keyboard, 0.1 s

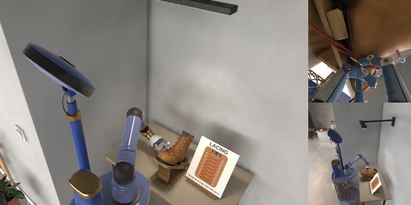R 113 1226 1170, 67 25 -70, 21 -97 -15, 13, tips 0 27 99, 8 4 133, -8 3 134. Base. Camera 2174, 1 57 82, 100 -2 0

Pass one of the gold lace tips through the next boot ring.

> a1 r1 w1 x13
